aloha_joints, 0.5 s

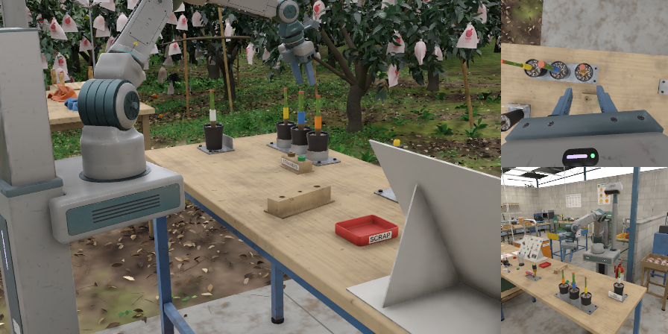R joints -33 44 -49 76 -141 -54 -17, 727 47 263, 36 -2 -93, -4 -100 1, 45. Torso joints 546. Base. Camera -485 -1195 480, 60 75 -27, 78 -63 -2
[-0.579, 0.763, -0.858, 1.329, -2.467, -0.947, -0.298, 0.41, 0.546, 0.000, 0.000, 0.000]

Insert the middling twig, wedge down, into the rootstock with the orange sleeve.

[-0.657, 0.663, -0.905, 1.449, -2.511, -0.932, -0.306, 0.41, 0.546, 0.000, 0.000, 0.000]
